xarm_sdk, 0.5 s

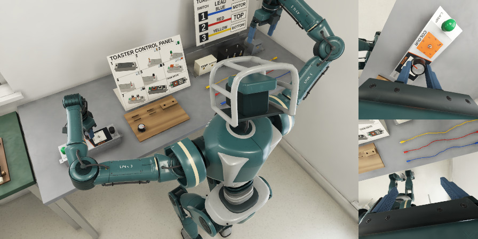R 336 -344 431, 0 0 -100, 0 -100 0, 110. L 447 465 119, 1 0 -100, 90 43 1, 36. Base. Camera -277 458 1016, 52 -34 -78, -51 -86 4
right.set_servo_cartesian([335.8, -343.8, 431.1, -180.0, 0.0, 0.0])
right.set_gripper_position(850)
left.set_servo_cartesian([447.2, 465.2, 119.1, 179.7, 0.4, 115.4])
left.set_gripper_position(276)
base.move(0.0, 0.0, 0.0)

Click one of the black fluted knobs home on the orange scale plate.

right.set_servo_cartesian([335.8, -343.8, 430.9, -180.0, 0.0, 0.0])
left.set_servo_cartesian([448.4, 518.6, 107.4, 179.7, 0.0, 121.6])
left.set_gripper_position(5)
base.move(-0.1, 0.1, 0.0)
